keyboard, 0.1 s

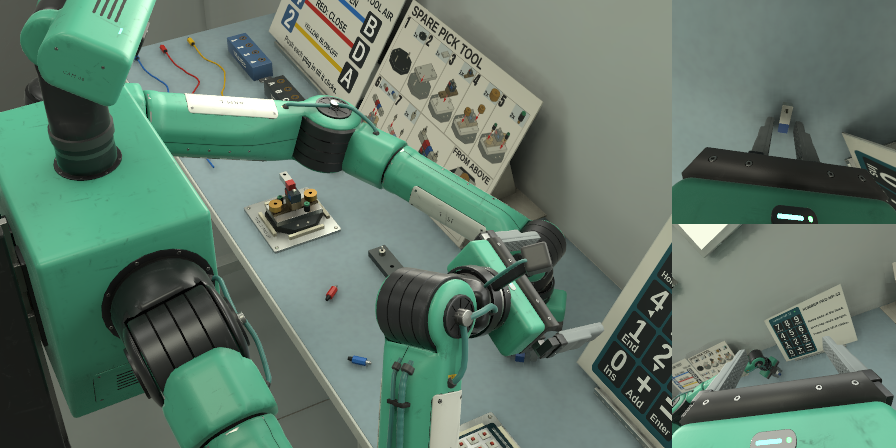R 217 766 813, 72 40 57, 46 34 -82, 110. L 266 1227 1156, -1 100 -1, 97 1 -22, 30. Base. Camera 2125, -1 64 77, 100 2 0

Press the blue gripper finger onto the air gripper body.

L> a1 f1
